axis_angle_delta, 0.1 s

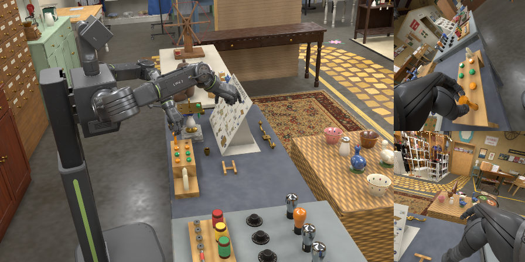R 501 -360 398, 21 44 -87, 90 -44 0, 53, tips 12 -5 104, 12 84 105, 5 37 62, -8 34 55, -18 33 50. L 365 -36 146, 0 0 -100, -27 96 0, 15, tips 14 -25 104, 20 -53 105, 4 -51 105, -8 -33 50, -18 -33 45. Base. Camera -21 -1568 961, 27 84 -46, 94 -34 -7

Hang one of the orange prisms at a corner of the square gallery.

right position: 0.0 0.0 0.0; gripper: 5.3; thumb: 0.0 0.0 0.0; index: -0.1 -0.1 0.0; middle: 0.0 0.0 -0.1; little: 0.0 0.0 -0.1
left position: 1.5 1.2 5.3; rotation: 0.15 0.82 -0.56 0.1; gripper: 0.0; thumb: 0.0 -1.0 -0.2; index: -0.1 0.5 -0.1; middle: 0.0 0.6 -0.2; ring: 0.0 0.0 -0.2; little: 0.0 0.0 -0.1
base: 0.0 0.0 0.0
